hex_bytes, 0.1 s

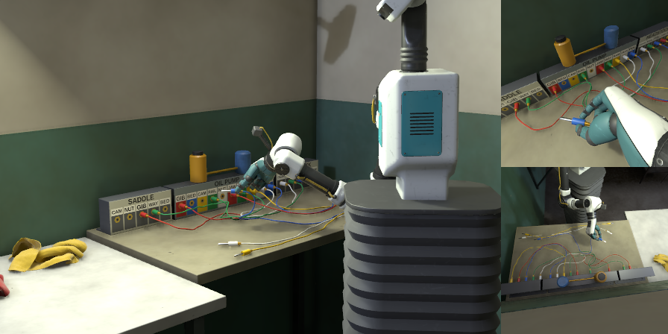R -42 493 2094, -70 71 -11, -3 12 99, 2, tips 15 34 124, 16 59 126, 6 44 65, -10 42 58, -21 41 53. Base. Camera 1442, 0 20 98, 100 1 0

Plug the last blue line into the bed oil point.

7C88D77C477C82A8A0FF7800800800800800800800800800800800800800800800800800800
